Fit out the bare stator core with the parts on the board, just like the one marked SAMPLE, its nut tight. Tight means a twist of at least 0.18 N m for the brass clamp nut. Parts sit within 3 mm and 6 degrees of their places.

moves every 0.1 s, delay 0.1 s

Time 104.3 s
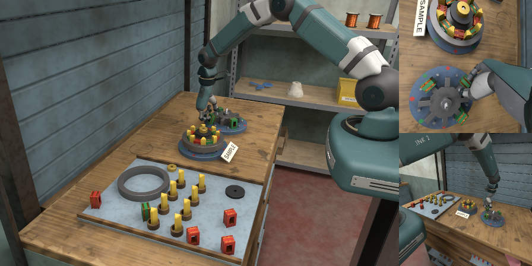C526 R517623543550580533432560458000t517542621i517570607m506543574e561513491

R500500500t506501500
Rt509501500
Rt512490500i500500501
Rt509483499i500501500
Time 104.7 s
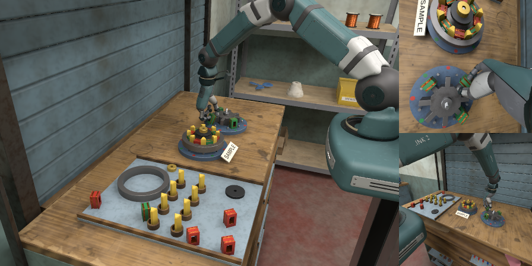C526 R517623543550580533432560458000t523542622i517570607m506543574e561513491

Rt504486499
Rt494487500i500500499
Rt491497501
Rt492500501i500499500
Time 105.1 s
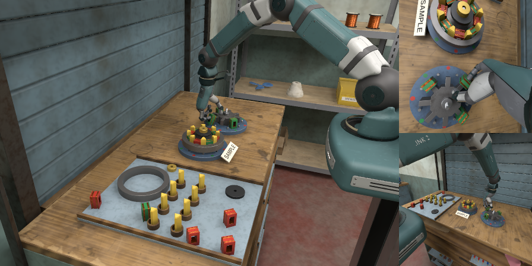C526 R517623543550580533432560458016t527526621i517571607m506543574e561513491

Rt496503501
hold
hold
hold
R499490500t498493495i500499500
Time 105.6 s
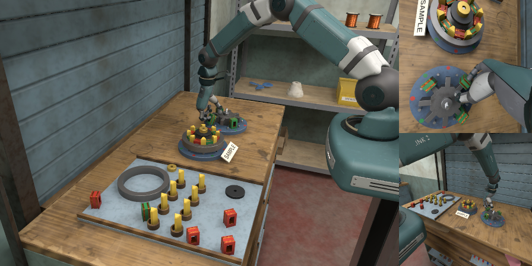C526 R517623543550580533432560458014t521527622i517570608m506543574e561513491

R499479498500501500500t496492485
R499468489500504500500t496492485
R501464477500508500500t497497489
R502475457499515500500t499503496
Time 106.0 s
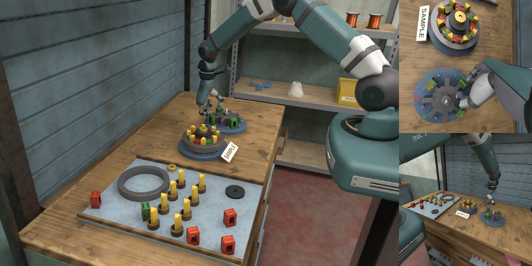C526 R516615541551580532431560460020t518522611i517569608m506543574e562508488

R503490440499521500500t500505498i500498499
R503499432499524499500t500504499i500499500
R504500431499525500500t500503499i500496499m500500499
R504500431499525500500t500499500i500500501m500501500
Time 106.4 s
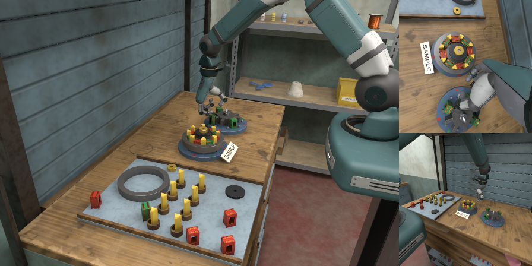C526 R518609518557580516422560480016t517524606i517568607m506543574e566496476

R504500430499525500500t500500501i500501500
R503500429499525499500m500500501
R503500430499525499500i500501500
R504500430500525500500t500500499
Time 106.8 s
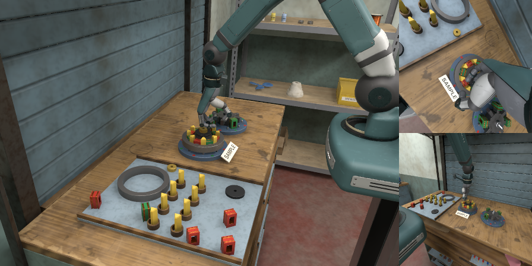C526 R520609487559580494420560508016t517525607i517568608m506544574e569488463

R504501430500525500500t500500499
R504500430500524500500
R503500430500525499500
R503500430500525500500
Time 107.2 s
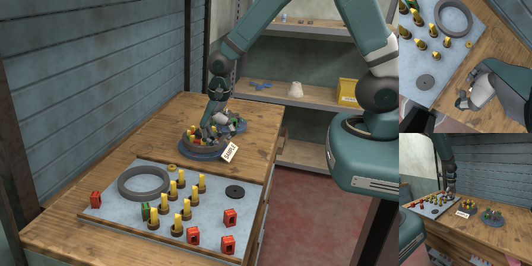C526 R521609456553580473428560536016t517525606i517569608m506543575e573483450

R503500430500525500500
R503500429500525500500
R503501431500524500500
R503503438500522500500
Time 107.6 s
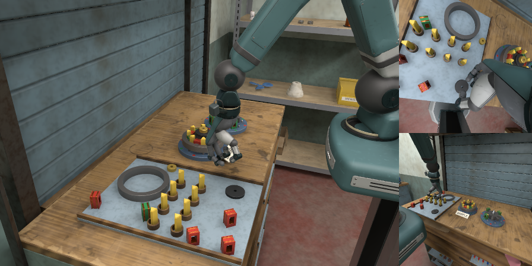C526 R523609426541580456446560559016t517525606i517569608m506543575e576481438

R502507448500518500500
R501513469500511500500
R500517487500505500500
R499512497
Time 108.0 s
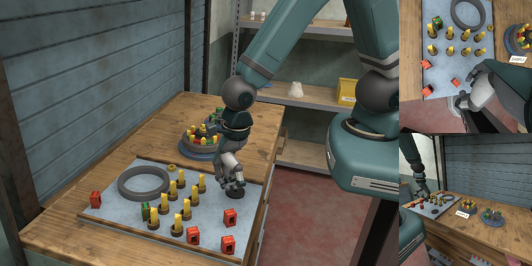C526 R524612404528580447463560571016t517525606i517569608m506543575e575482429

R499504500
hold
hold
Rt501503504
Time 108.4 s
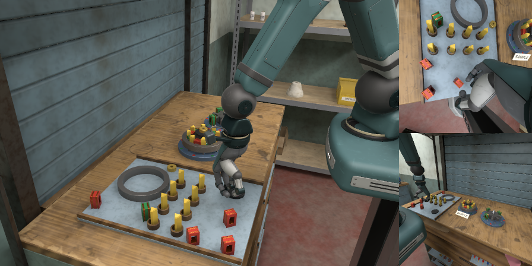C526 R523615403527580446464560571016t517525606i517569608m506543575e572484428

Rt501510505
hold
Rt500506504
Rt500501504
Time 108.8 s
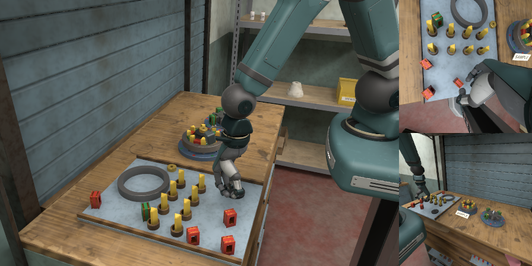C526 R523615403527580446464560571008t518533611i517569608m506543575e572484428

hold
Rt500498503
Rt499498503
Rt499498503
Rt499498503
Rt500498503
Rt500497503
R500501500t500497503
R500509499t499498502
R500518498
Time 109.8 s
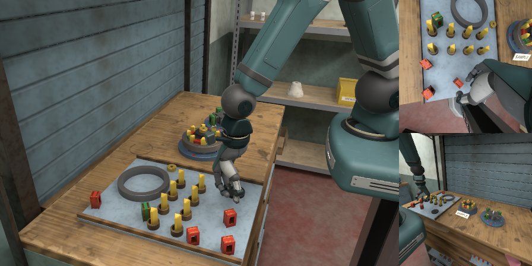C526 R523615403527580446464560571014t517527621i517569608m506543575e572484428

R501524498
R501523498t500499501
R501516498
R502508497t500499501
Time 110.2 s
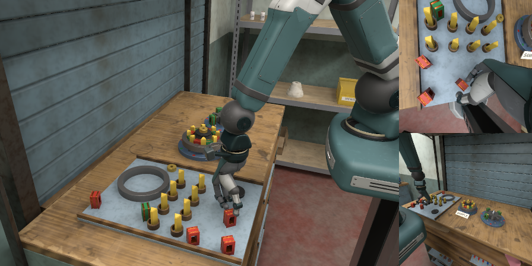C526 R524625402528580447464560571015t516527622i517569608m506543575e566488425

R501503498
R501501499t500499500
hold
Rt500499500
Rt500484501
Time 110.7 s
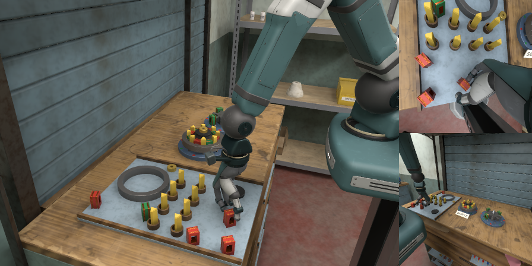C526 R524626401527580446464560571016t516525623i517569608m506543575e564490424

Rt500501500
Rt501522497
Rt501528497
hold
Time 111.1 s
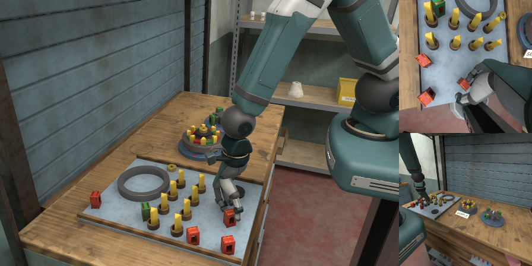C526 R524626401527580446464560571010t516531622i517569608m506543575e564490424

hold
Rt501509497
Rt502507497
hold
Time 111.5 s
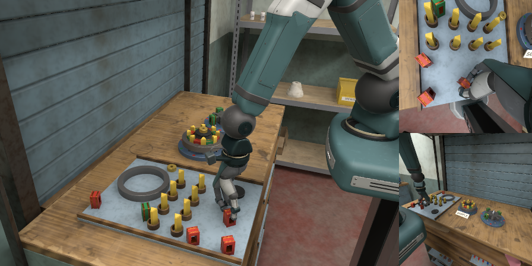C526 R524626401527580446464560571000t516542622i517570608m506543575e564490424

hold
R500495500t502506498
R500489500t502506497
R500476500
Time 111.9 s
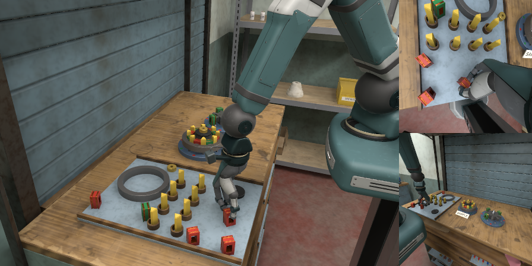C526 R524625401527580446464560571000t518543621i517571608m506543575e565489424

R500465502
R499457511500498500500
R498457524500496500500
R496472544500492500500
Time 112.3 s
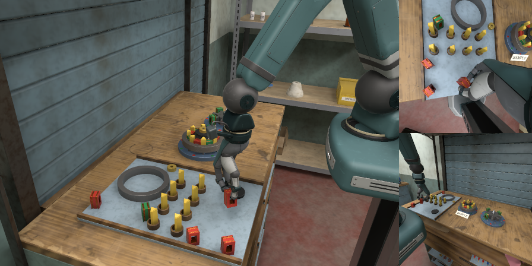C526 R524609405528580447462560570000t518543621i517572608m506543575e575482428

R495490561500489500500
R494499570500488500500
R495501571500487501500
R495501571500487501500
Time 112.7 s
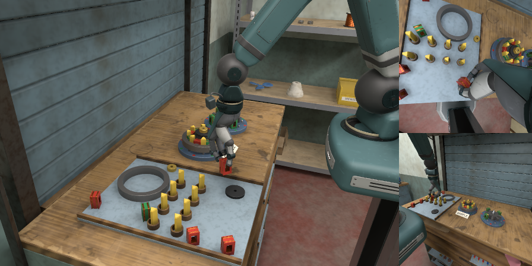C526 R522604430535580452452560564000t518543620i517572608m506543575e580479439

R495501571501487501500
R495501571501487501500
R495501572501487501500
R494501572501488501500
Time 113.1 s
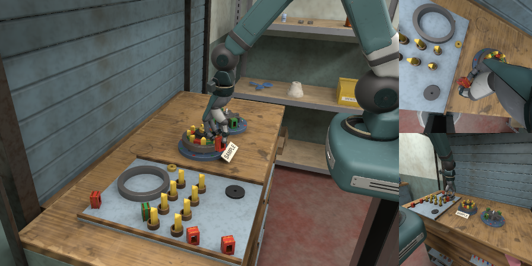C526 R520605461543581460440559554000t518543620i517572608m506543575e577481450

R494501572501488501500
R495501571501487501500
R495501571501487501500
R495501572501487500500
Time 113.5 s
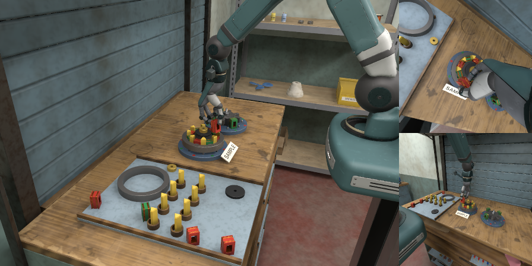C526 R518605491549582469431558543000t518543620i517572608m506543575e572486463

R494501572502487500500
R494501572502487501500
R495501571502488501500
R495501571502488500500
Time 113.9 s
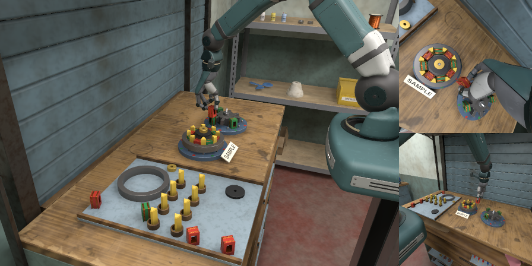C526 R515605522553582480424557531000t518543620i517572608m506543575e568495477

R495503570502487500500
R495512561502489500500
R496522548502491500500
R498530528
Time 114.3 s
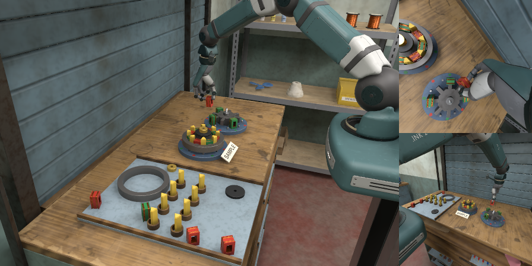C526 R513608549556582490420557519000t518543620i517572608m506543575e564510492

R499532510
R499528501
R499521499
R500512499
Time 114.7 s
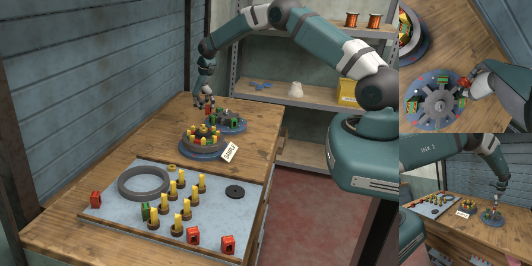C526 R513620554556583492419556517000t518543620i517572608m506543575e562521498

hold
hold
hold
hold
R502502500501499501500
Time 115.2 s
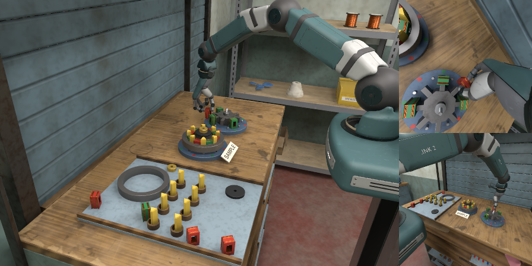C526 R513622554556583493419556517000t518543620i517572608m506543575e561522498

R504504499502498502500
R505504498502498502500
R505503498502498501500
R506502498t497500502
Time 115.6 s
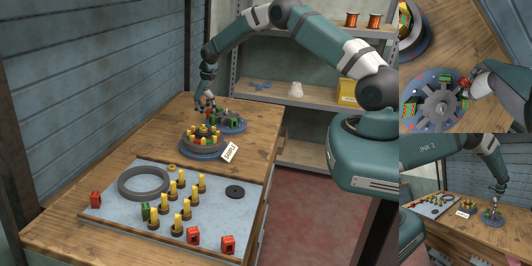C526 R514623554554584496417554517000t518543620i517572608m506543575e562520497

R506503498t500502502
R506503498500500500500t501505501
R506503498t502508499
Rt502509497
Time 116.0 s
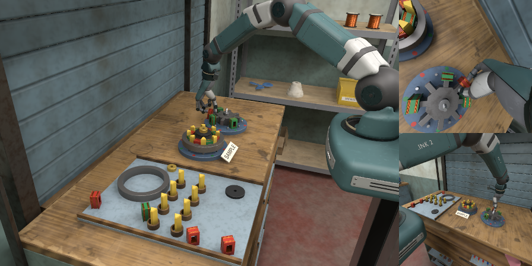C526 R516623553554584498417553517000t517542623i517571608m506543575e563518497

Rt502507497
R503504499t501501499
Rt501497499
Rt505489502i500499500
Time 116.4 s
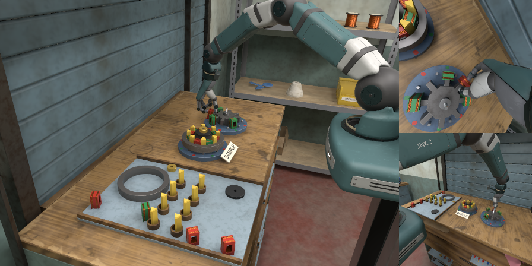C526 R516623553554584497417553517000t517543623i517571608m506543575e563517497

Rt509479501i500501500
Rt510477501i500501500
Rt510474501
Rt508469500
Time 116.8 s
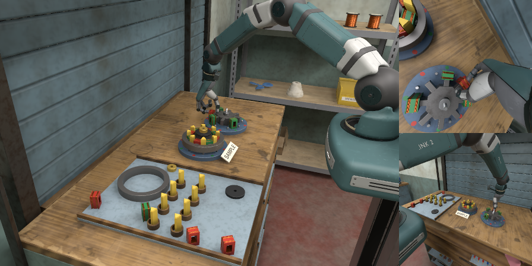C526 R517624553554584497417554517016t525527623i517571608m506543575e563517497

Rt496491501
Rt490503501
Rt483508501
Rt483508500
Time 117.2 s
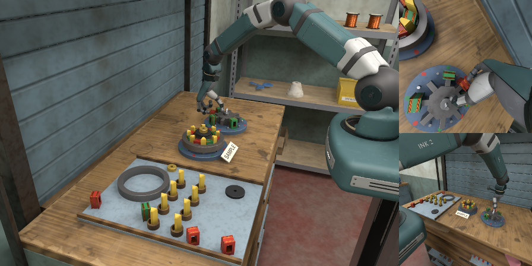C526 R517624553554584497417554517027t522515624i517571608m506543575e563517497

Rt492505500
Rt502501501
Rt507499501
hold
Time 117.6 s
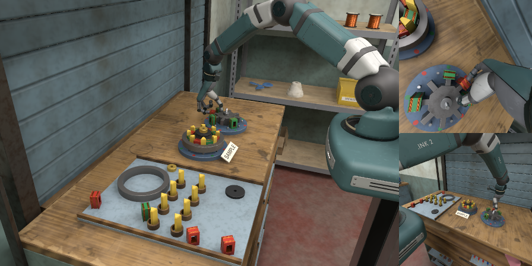C526 R517624553554584497417554517021t513521625i517571608m506543575e563517497

R500499500t502494498i500497500
R499492500t501496491
R498482500t499496482i500498500
R499469494500501500500
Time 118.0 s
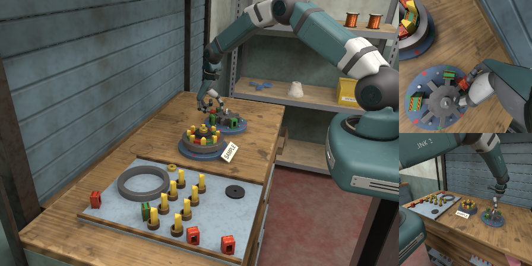C526 R517621553554584497417553517023t517518621i517569608m506543575e564517496

R500463484499503500500t499502489
R501472464499507500500t500507496
R501488445498510500500t500502499i501498499
R501497435498511500500t500504499i501492497m500500497
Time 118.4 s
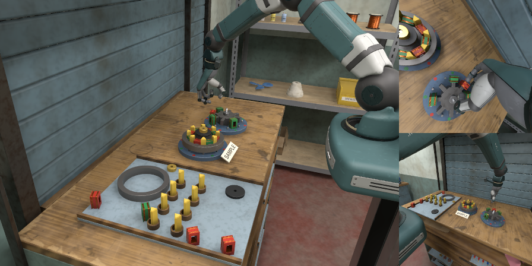C526 R517609542553585493418553522020t516521607i517569608m506543575e566506490

R501499433498512500500i500499499m500500499
R502500433497512500500t500506498i500496499m500500498
R501500433497512500500t501502500i499505502m500500502
R501500433497512500500
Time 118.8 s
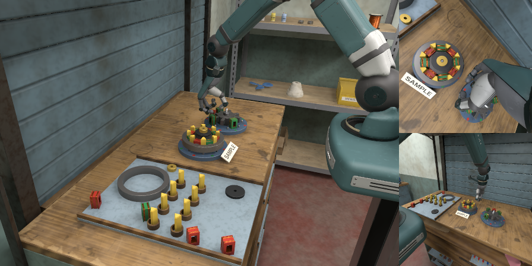C526 R518609513550585481422553534014t516525606i518565606m506543573e569494476

R501500433497513500500
R501500433497513499500
R501500433498512499500
R501500433498512499500
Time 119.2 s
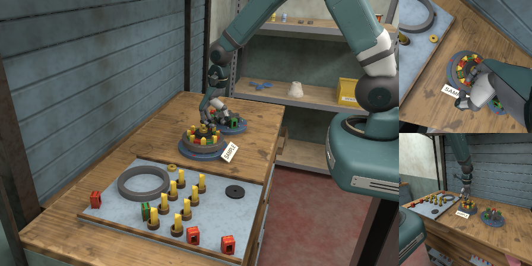C526 R519609484546583469430555545016t517525606i517569608m506543575e572487463

R501500432498512499500
R500500433498512499500
R501500433498512499500
R501500432498512499500
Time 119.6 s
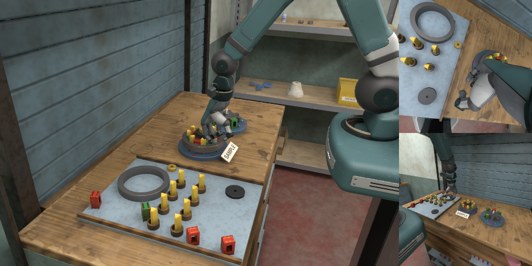C526 R519609456540582460439557555016t517525606i517569608m506543575e574483451

R501500433499512499500
R500500433499513499500
R500500432499513499500
R500500432499512499500
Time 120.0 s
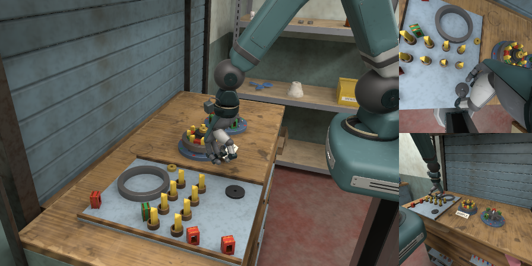C526 R520609427533581451451559564016t517525606i517569608m506543575e575481440

R501500432500512499500
R501500433500512498500
R501500434500512499500
R500504441500511499500
